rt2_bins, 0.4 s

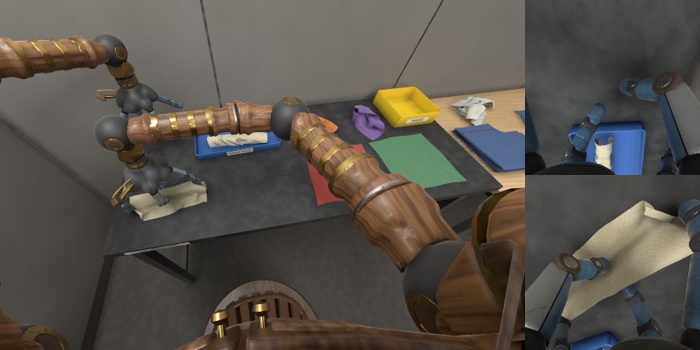R 514 261 45, 0 0 -100, 96 29 0, 27, tips 0 -19 179, 116 -1 177, -1 28 181, -118 0 176. L 805 312 105, 0 0 -100, 72 69 0, 36, tips 0 28 179, 146 0 158, 0 -28 179, -144 0 159. Base. Head -10 54. Camera 110 -9 652, 57 -10 -81, -17 -99 0

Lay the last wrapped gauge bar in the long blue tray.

0 128 128 137 128 128 128 239 128 128 128 128 128 128 128 128 128 128 128 128 128 128 128 128 128 128 208 128 128 128 128 128 128 128 128 128 128 128 128 128 128 128 128 128
